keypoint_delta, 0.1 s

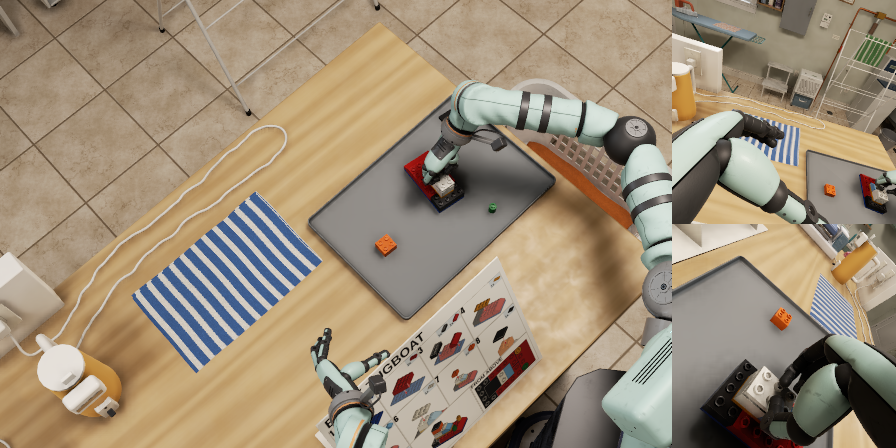R 90 1631 794, 7 100 -1, -84 6 -54, 5, tips 14 25 91, 15 49 92, 5 37 62. L -72 1339 367, 43 53 74, 90 -19 -39, 81, tips 13 10 103, 18 -89 104, 3 -90 105. Base. Camera 1701, -7 92 39, 100 8 0

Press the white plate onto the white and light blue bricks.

R504501499489500499496499504t500503500i500498500m500500500 L500500500i500500500m500500500 B500500500
